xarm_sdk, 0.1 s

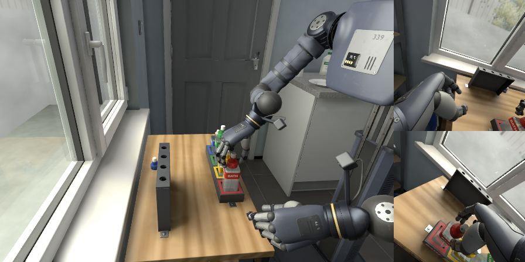R 486 -27 141, 0 0 -100, 100 -3 0, 44, tips 14 17 124, 24 76 125, 7 76 125, -10 40 66, -21 39 58. L 532 223 178, 16 -80 -57, -98 -19 0, 16, tips 15 -25 124, 15 -69 125, 6 -43 74, -10 -40 66, -22 -39 60. Camera 776 546 556, -25 -86 -44, -97 26 3
right.set_servo_cartesian([486.4, -26.6, 140.7, 179.8, 0.2, 88.5])
right.set_gripper_position(390)
right.move_thumb(14.4, 17.3, 124.2)
right.move_index(24.2, 76.3, 125.5)
right.move_middle(6.8, 76.4, 125.4)
right.move_ring(-10.2, 40.5, 65.8)
right.move_little(-21.4, 39.4, 58.5)
left.set_servo_cartesian([532.2, 223.4, 177.9, 180.0, -55.0, -78.7])
left.set_gripper_position(137)
left.move_thumb(15.2, -25.3, 124.4)
left.move_index(14.8, -68.6, 125.5)
left.move_middle(6.5, -43.1, 73.7)
left.move_ring(-10.0, -40.3, 66.1)
left.move_little(-21.6, -39.3, 59.6)

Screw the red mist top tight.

right.set_servo_cartesian([486.4, -26.8, 140.6, 179.8, 0.2, 88.4])
right.set_gripper_position(306)
right.move_thumb(15.4, 22.3, 124.2)
right.move_index(24.2, 71.3, 125.5)
right.move_middle(6.8, 71.4, 125.4)
right.move_ring(-10.3, 40.6, 65.0)
right.move_little(-20.9, 39.4, 59.2)
left.set_servo_cartesian([532.3, 223.0, 178.0, 180.0, -55.0, -78.7])
left.set_gripper_position(135)
left.move_thumb(15.2, -25.1, 124.4)
left.move_index(14.8, -67.6, 125.4)
left.move_middle(6.4, -43.5, 73.7)
left.move_ring(-10.0, -40.4, 66.0)
left.move_little(-20.9, -39.3, 58.9)
